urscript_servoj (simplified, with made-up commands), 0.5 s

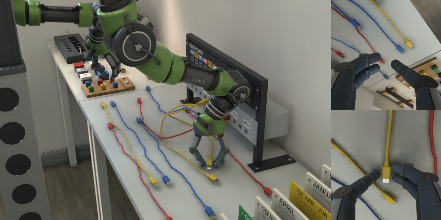R joints -3 8 57 12 -104 26, 397 -193 818, -3 -9 -100, 93 -36 1, 20, tips 0 -19 145, 12 18 146, -12 18 147. L joints -5 -37 119 -31 -96 -41, 237 273 951, 28 4 -96, -61 78 -14, 18, tips 0 18 146, 12 -17 146, -12 -17 147. Torso joints 840. Base. Camera -114 -1194 1527, 32 84 -43, 93 -37 -3
right: servoj([-0.0593, 0.1469, 0.9975, 0.2059, -1.8076, 0.4478])
right: rq_move(215)
right: set_thumb([0.000, -0.019, 0.145])
right: set_index([0.012, 0.018, 0.146])
right: set_middle([-0.012, 0.018, 0.147])
left: servoj([-0.0880, -0.6496, 2.0817, -0.5436, -1.6771, -0.7073])
left: rq_move(219)
left: set_thumb([0.000, 0.018, 0.146])
left: set_index([0.012, -0.017, 0.146])
left: set_middle([-0.012, -0.017, 0.147])
set_torso([0.840])
set_base([0.000, 0.000, 0.0000])

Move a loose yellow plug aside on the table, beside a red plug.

right: servoj([-0.0546, 0.1454, 1.0045, 0.2556, -1.7981, 0.5206])
right: rq_move(214)
right: set_thumb([0.000, -0.019, 0.146])
right: set_index([0.012, 0.018, 0.147])
left: set_index([0.012, -0.017, 0.147])
